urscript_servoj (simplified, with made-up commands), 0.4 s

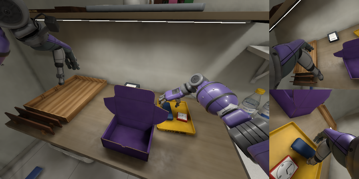R joints 66 31 -36 54 81 -76 -84, 591 -234 71, 24 -3 -97, 13 99 0, 75, tips 15 2 124, 21 92 126, 4 92 125, -12 93 122. L joints 92 51 -46 111 66 -104 47, 471 218 358, 0 0 -100, -100 0 0, 96, tips 15 12 123, 21 -106 124, 4 -106 125, -13 -107 122. Torso joints 527. Base. Camera 106 -3 531, 82 -3 -57, -4 -100 0
right: servoj([1.1479, 0.5464, -0.6340, 0.9351, 1.4068, -1.3263, -1.4638])
right: rq_move(55)
right: set_thumb([0.015, 0.002, 0.124])
right: set_index([0.021, 0.092, 0.126])
right: set_middle([0.004, 0.092, 0.125])
right: set_ring([-0.012, 0.093, 0.122])
left: servoj([1.5992, 0.8853, -0.8090, 1.9377, 1.1544, -1.8088, 0.8122])
left: rq_move(0)
left: set_thumb([0.015, 0.012, 0.123])
left: set_index([0.021, -0.106, 0.124])
left: set_middle([0.004, -0.106, 0.125])
left: set_ring([-0.013, -0.107, 0.122])
set_torso([0.527])
set_base([0.000, 0.000, 0.0000])

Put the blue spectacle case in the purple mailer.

right: servoj([1.1090, 0.5042, -0.6299, 0.8362, 1.3996, -1.2619, -1.5598])
right: rq_move(54)
right: set_thumb([0.015, 0.001, 0.124])
right: set_index([0.021, 0.092, 0.125])
right: set_middle([0.004, 0.093, 0.125])
right: set_ring([-0.012, 0.092, 0.122])
